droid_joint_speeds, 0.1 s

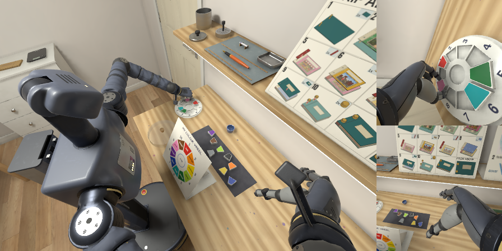R joints 86 54 -35 91 -84 93 -138, 526 -257 526, -8 57 -82, 99 15 0, 96, tips 15 -12 123, 21 106 124, 4 106 125, -13 107 122, -28 104 102. L joints 85 90 -125 95 28 -23 44, 431 600 31, 1 38 -93, -100 7 2, 17, tips 15 -24 124, 15 -68 125, 6 -45 62, -10 -43 56, -22 -41 51. Torso joints 710. Camera 331 -354 915, 5 63 -78, 98 -20 -10

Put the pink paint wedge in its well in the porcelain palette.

[0.00, 0.00, 0.00, 0.00, 0.00, 0.00, 0.00, 0.00, 0.000, 0.000, 0.000, 0.000, 0.000, 0.000, 0.000, 0.000, 0.000, 0.000, 0.000, 0.000, 0.000, 0.000, 0.000, 0.00, 0.00, 0.00, 0.00, 0.00, 0.00, 0.00, 0.78, -0.002, 0.018, 0.000, -0.001, -0.017, 0.000, 0.000, 0.000, 0.000, 0.000, 0.000, 0.000, 0.000, 0.000, 0.000, 0.000]
